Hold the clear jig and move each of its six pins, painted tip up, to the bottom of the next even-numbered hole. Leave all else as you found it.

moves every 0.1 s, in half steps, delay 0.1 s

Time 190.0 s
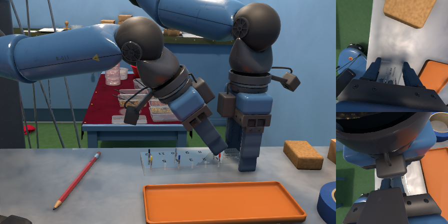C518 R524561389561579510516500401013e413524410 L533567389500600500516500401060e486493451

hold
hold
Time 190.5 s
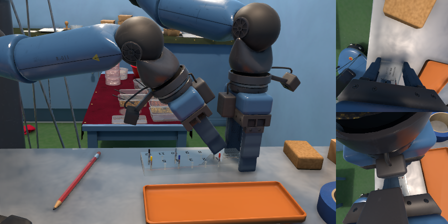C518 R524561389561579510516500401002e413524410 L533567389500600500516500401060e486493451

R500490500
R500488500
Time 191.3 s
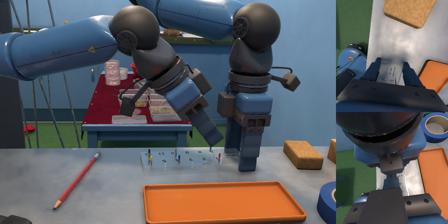C518 R521558389561579510516500401002e411525410 L533567389500600500516500401060e486493451

R486504497
R496506498
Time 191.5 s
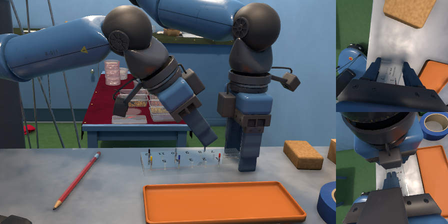C518 R518558388561579510516500401002e409525411 L533567389500600500516500401060e486493451

hold
R500502500
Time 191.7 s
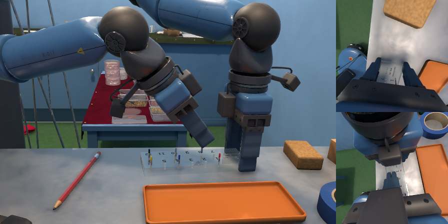C518 R518558388561579510516500401002e409526411 L533567389500600500516500401060e486493451

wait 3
R500502500
R500504500
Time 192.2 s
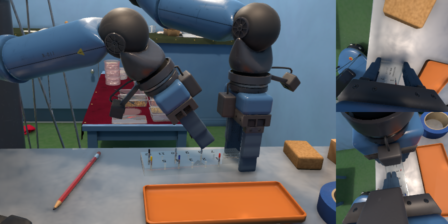C518 R518559388561579510516500401002e408526411 L533567389500600500516500401060e486493451

R500506500
R500508500
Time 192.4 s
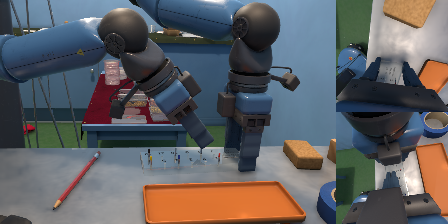C518 R518559388561579510516500401002e408526411 L533567389500600500516500401060e486493451

R500510500
R500512500
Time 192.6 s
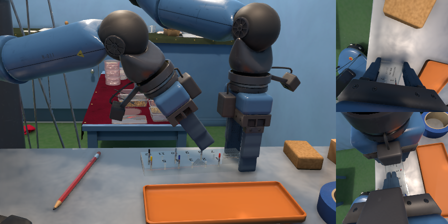C518 R518560388561579510516500401002e408526411 L533567389500600500516500401060e486493451

R500512500
R500512500
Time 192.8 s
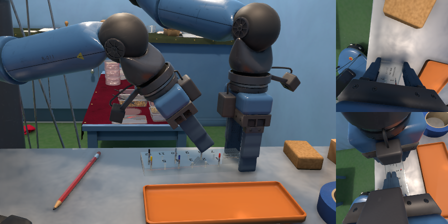C518 R518561388561578510516500401002e408526411 L533567389500600500516500401060e486493451

R500510500
hold
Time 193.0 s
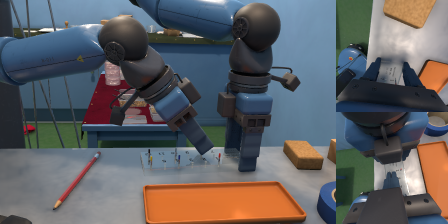C518 R518561388561578510516500401002e408526411 L533567389500600500516500401060e486493451

hold
R500506500
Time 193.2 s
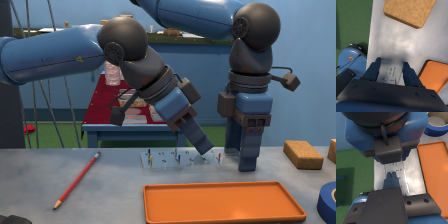C518 R518561388562578510516500401002e408526411 L533567389500600500516500401060e486492451

R500504500500500502511
hold
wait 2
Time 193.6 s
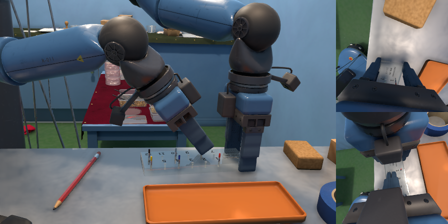C518 R518561388561578510516500401002e408526411 L533567389500600500516500401060e486493451

hold
hold
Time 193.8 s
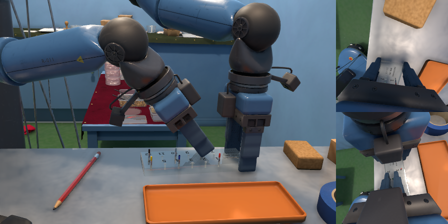C518 R518562388561579510516500401013e408526411 L533567389500600500516500401060e486493451

R502496500
R502488500
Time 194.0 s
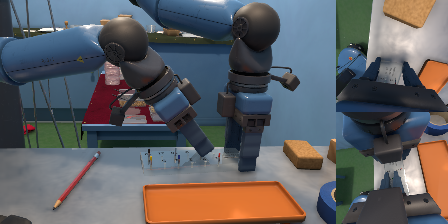C518 R518562388561579510516500401013e408526411 L533567389500600500516500401060e486493451

R500482498
R502480496
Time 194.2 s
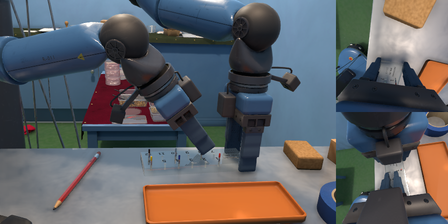C518 R518560389561579510516500401013e408526411 L533567389500600500516500401060e486493451

R510482492
R527490477
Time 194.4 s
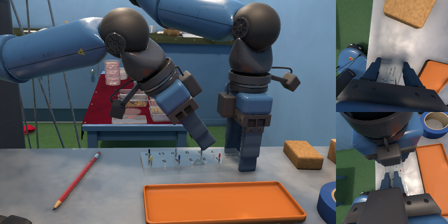C518 R518558388561579510516500401013e409525411 L533567389500600500516500401060e486493451

R540500466
R531510473
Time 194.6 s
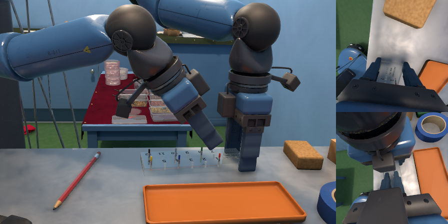C518 R522557385561579510516500401013e412524409 L533567389500600500516500401060e486493451

R515518489
R502518496
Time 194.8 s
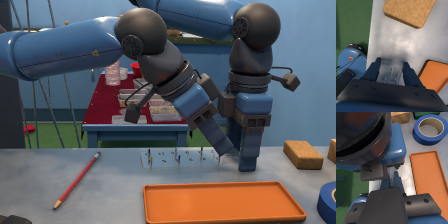C518 R525559383561579510516500401013e416522407 L533567389500600500516500401060e486493451

R500514498
R500510500
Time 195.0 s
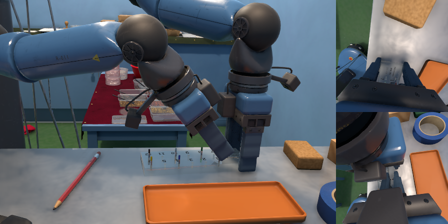C518 R525561382561579510516500401013e416522407 L533567389500600500516500401060e486493451

R500504500
hold
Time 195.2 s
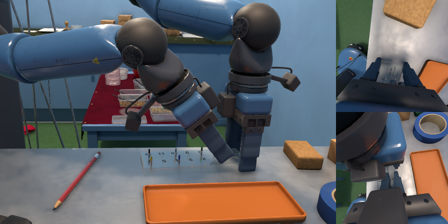C518 R525562382561579510516500401013e416522407 L533567389500600500516500401060e486493451

R500500500500500500487
hold
hold
